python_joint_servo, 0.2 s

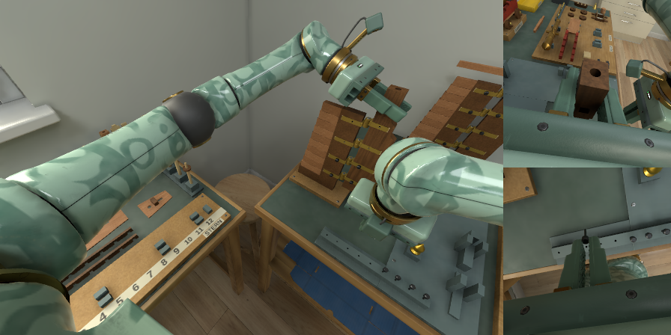R joints 104 23 -96 113 107 -106 -43, 480 -63 96, 26 -5 -96, -22 -98 -1, 7. L joints 91 12 -57 51 -80 93 -97, 619 -30 276, -20 -93 -32, -98 21 0, 22. Torso joints 234. Base. Camera 184 39 482, 61 34 -71, 48 -88 0
right.servo_j([1.807, 0.408, -1.676, 1.980, 1.867, -1.854, -0.745])
right.gripper.move(0.007)
left.servo_j([1.593, 0.217, -0.987, 0.885, -1.403, 1.631, -1.689])
left.gripper.move(0.022)
torso.move(0.234)
base.move(0.000, 0.000, 0.000)

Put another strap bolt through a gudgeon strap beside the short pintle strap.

right.servo_j([1.852, 0.283, -1.752, 2.006, 1.679, -1.955, -0.529])
right.gripper.move(0.000)
left.servo_j([1.591, 0.220, -0.986, 0.891, -1.403, 1.628, -1.681])
left.gripper.move(0.020)
